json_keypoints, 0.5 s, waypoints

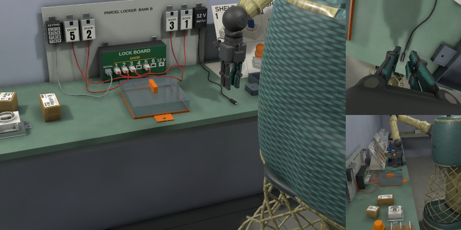R 529 -173 75, 1 1 -100, -22 -98 -1, 24. Camera -577 1006 780, 68 -56 -46, -63 -77 1
{"arm": {"points": [528.4, -173.8, 195.2, 534.1, -151.6, 75.4, 524.5, -194.7, 75.1]}}

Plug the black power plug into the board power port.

{"arm": {"points": [528.1, -177.6, 136.6, 532.8, -157.3, 16.7, 525.0, -196.6, 16.5]}}
